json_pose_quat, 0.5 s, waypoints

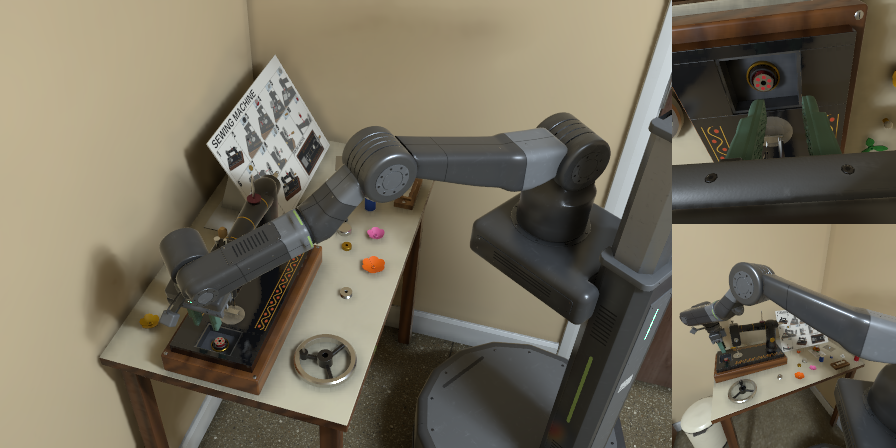R 339 689 121, 12 -13 -98, 84 54 3, 30. Base. Camera -559 1096 1231, 58 -47 -67, -63 -77 0
{"arm": {"position": [0.339, 0.689, 0.121], "rotation": [0.085, 0.480, 0.873, -0.030], "gripper": 0.030}, "base": [0.000, 0.000, 0.000]}

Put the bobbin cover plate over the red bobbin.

{"arm": {"position": [0.453, 0.687, 0.181], "rotation": [0.047, 0.470, 0.881, 0.028]}}
